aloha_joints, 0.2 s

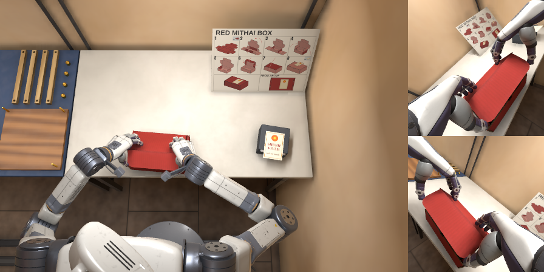R joints 24 41 -46 131 29 -74 46, 426 -83 958, -4 20 -98, 94 35 3, 79, tips 13 2 126, 21 96 126, 4 96 125, -13 93 122, -27 94 107. L joints 12 27 -28 128 33 -81 22, 435 83 958, -6 -19 -98, -89 45 -3, 77, tips 12 -3 125, 21 -96 126, 4 -94 126, -12 -92 122, -27 -90 109. Torso joints 786. Base. Camera 134 -192 2188, 29 1 -96, 2 -100 0
[0.218, 0.475, -0.484, 2.228, 0.570, -1.411, 0.379, 0.81, 0.012, -0.003, 0.125, 0.021, -0.096, 0.126, 0.004, -0.094, 0.126, -0.012, -0.092, 0.122, -0.027, -0.090, 0.109, 0.410, 0.718, -0.806, 2.285, 0.512, -1.285, 0.802, 0.82, 0.013, 0.002, 0.126, 0.021, 0.096, 0.126, 0.004, 0.096, 0.125, -0.013, 0.093, 0.122, -0.027, 0.094, 0.107, 0.786, 0.000, 0.000, 0.000]

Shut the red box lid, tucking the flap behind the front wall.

[0.224, 0.426, -0.528, 2.247, 0.431, -1.483, 0.475, 0.65, 0.018, -0.010, 0.126, 0.020, -0.093, 0.127, 0.004, -0.093, 0.126, -0.012, -0.092, 0.122, -0.028, -0.093, 0.108, 0.420, 0.649, -0.832, 2.293, 0.407, -1.412, 0.890, 0.77, 0.017, 0.006, 0.126, 0.021, 0.094, 0.126, 0.004, 0.094, 0.125, -0.013, 0.093, 0.122, -0.028, 0.094, 0.107, 0.786, 0.000, 0.000, 0.000]
